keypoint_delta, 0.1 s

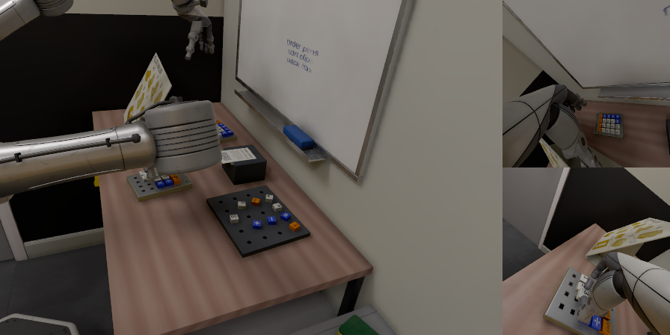R -258 561 864, -2 100 2, -47 -3 88, 6, tips 17 35 122, 18 65 124, 7 48 71, -10 45 64. L -141 265 1131, 0 100 0, -38 0 -92, 104, tips 9 10 133, 25 -112 135, 6 -113 135, -11 -113 131. Base. Camera 1379, 4 51 86, 100 -8 0

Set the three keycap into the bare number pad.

R499513500498499507503499496t500504498i500497499m500500500r500500500 L500500500500500500500501500 B500500500
